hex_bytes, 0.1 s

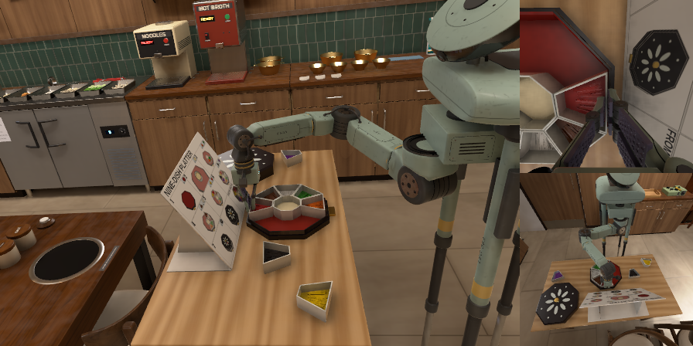R -101 683 1084, 2 100 0, -100 2 9, 3. Base. Camera 731, -5 46 89, 99 10 0

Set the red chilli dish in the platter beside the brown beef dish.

7FD7FF7F4800800800DA5800800800
